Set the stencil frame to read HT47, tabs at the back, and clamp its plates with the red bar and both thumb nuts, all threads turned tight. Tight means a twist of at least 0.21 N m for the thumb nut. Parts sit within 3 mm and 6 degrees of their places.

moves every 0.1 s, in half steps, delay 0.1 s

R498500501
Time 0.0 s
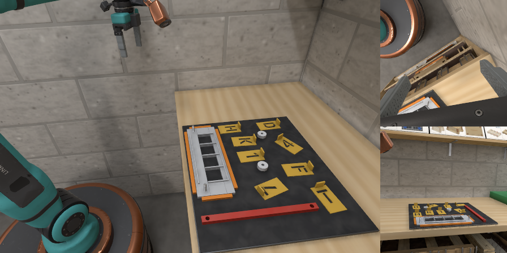C537 R447566456500600500525500597110

E505509
E517533
E534567
E551602
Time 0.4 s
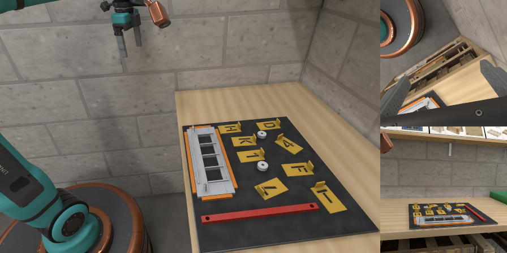C537 R447566456500600500525500597110

E564627
E570638
E567632
E555609
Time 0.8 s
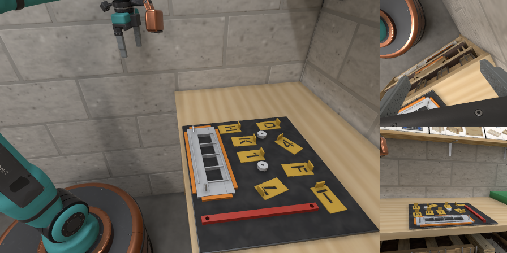C537 R447566456500600500525500597110

E537574
hold
hold
hold
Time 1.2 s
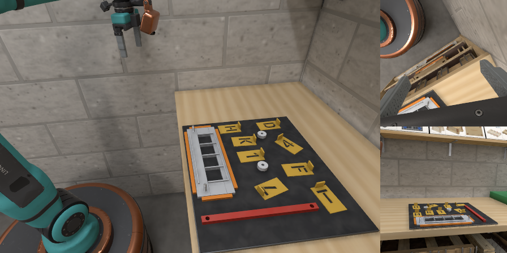C537 R447566456500600500525500597110

hold
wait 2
R510504497499498496500
R526510489497498490500
R556524475495494481500
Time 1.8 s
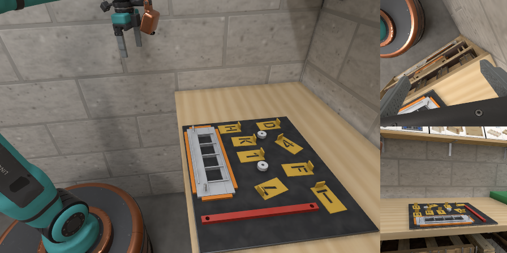C537 R449566455501600500524500597110

R583534462493492473500
R610546452491488465500
R627554444490486459460
R636558440492486461460
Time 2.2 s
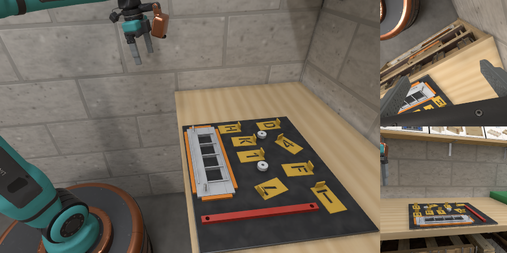C537 R465573448518598497519500598109

R639560438494484467460
R637562438496484478460
R636562437498484486468
R635562439499486492500
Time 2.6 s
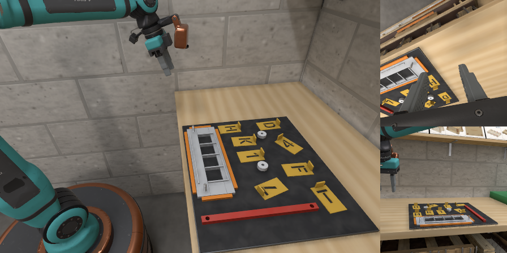C537 R488583438532595497510500599037

R634562438500486496500
R633562439500486498500
R634562437500484498500
R634562438500484498500
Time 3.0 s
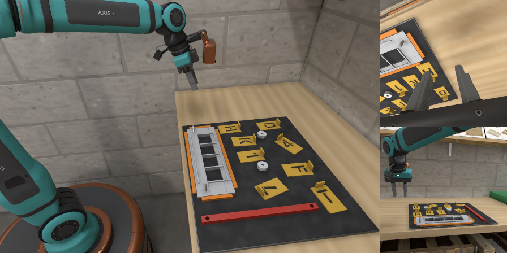C537 R510593428533594499502500600037

R633562439500484498500
R630562439500486498500
R626562441500486498500
R609558449498488498500
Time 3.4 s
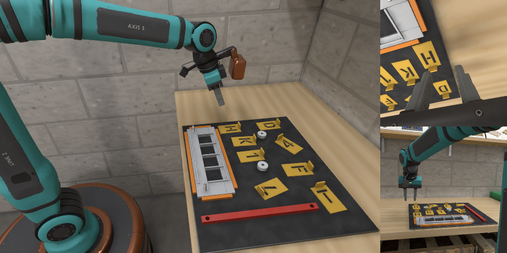C537 R531604418533594503493500600037

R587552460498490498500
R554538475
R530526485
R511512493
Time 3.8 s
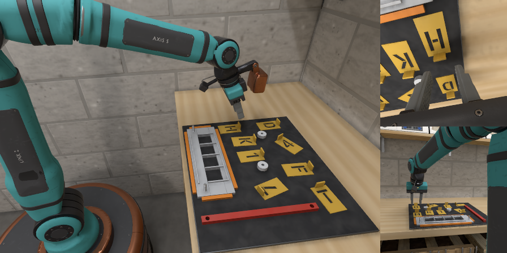C537 R543611413533594504489500599037

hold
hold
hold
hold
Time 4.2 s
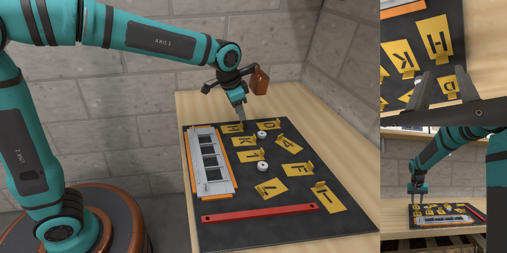C537 R543612412534594503489500599037

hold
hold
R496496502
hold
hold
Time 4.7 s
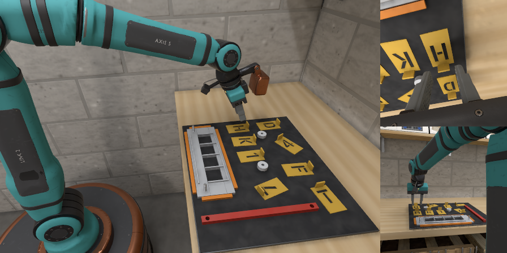C537 R543612412534594503489500599037

R498498500
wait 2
R508502501
R518506500
R534518500
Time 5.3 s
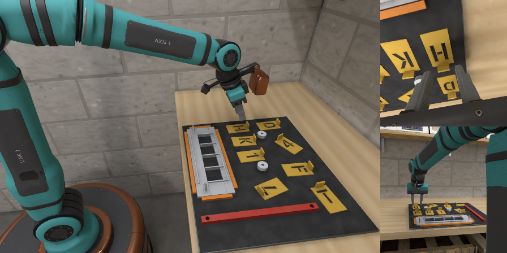C537 R544612412534594503489500599037

R542530501502500500500
R536542500
R522550500
R510542499
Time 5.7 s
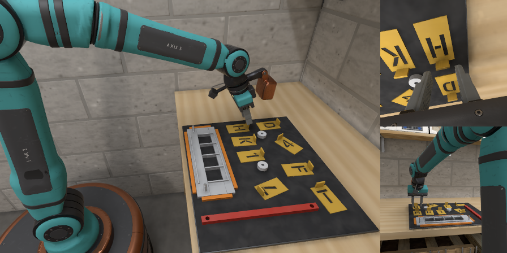C537 R550618413533594504489499599037

R502530500
R500514500
hold
hold
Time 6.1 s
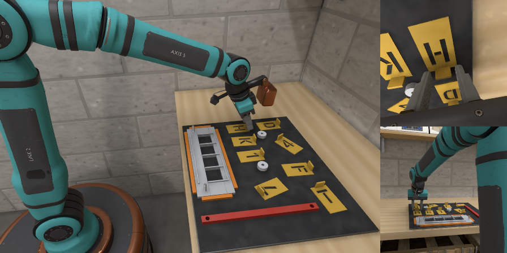C537 R551622412533594504489499599037

hold
R498498500500500500463
hold
hold
hold
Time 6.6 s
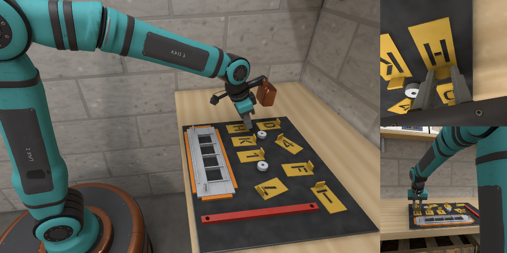C537 R551622412533594504489499599023

R498494500
R498486500
R494470497
R487450494
R470438485
